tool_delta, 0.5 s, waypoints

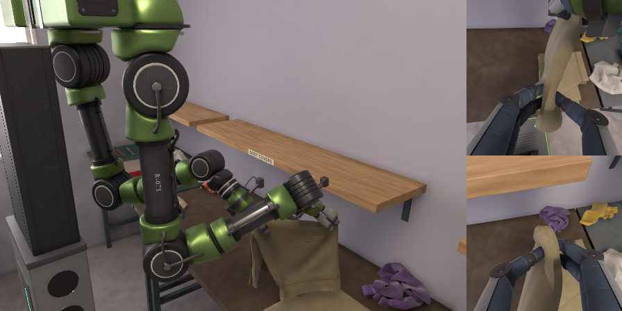R 265 518 917, 61 72 34, 49 0 -87, 4, tips 0 -5 142, 12 16 146, -12 15 145. L 82 519 883, 54 81 24, 41 0 -91, 3, tips 0 18 144, 12 -2 146, -12 -1 146. Base. Camera 1607, 0 33 94, 100 0 0

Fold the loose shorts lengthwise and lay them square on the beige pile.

R500503502500500500496t500516492i500483493m500485494 L500502500500500500497t500478490i500517491m500517491 B472396556
